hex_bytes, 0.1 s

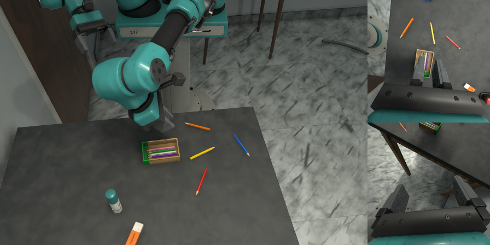R -280 614 796, 44 59 -68, -72 -22 -66, 94. L -51 608 473, 49 87 7, 14 0 -99, 20. Camera 1564, 0 79 61, 100 1 0

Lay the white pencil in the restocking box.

done
